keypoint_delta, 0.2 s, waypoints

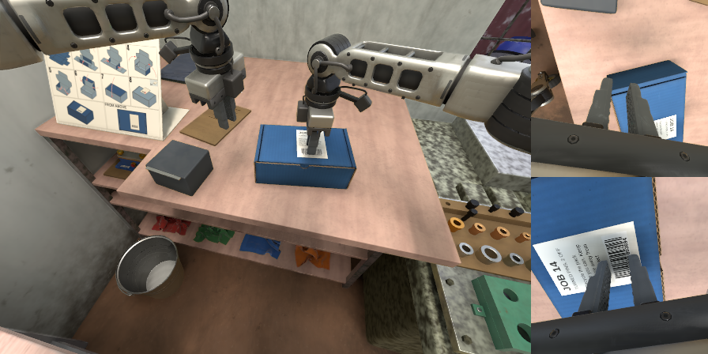R 115 362 424, 0 100 0, -8 0 -100, 22. L -83 275 410, 3 99 14, 49 -13 86, 18. Base. Head 0 49. Camera 468, 0 75 66, 100 0 0

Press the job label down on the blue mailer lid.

R501512500498500500498500500 L461493510514501518474503458 B500500500 E503499
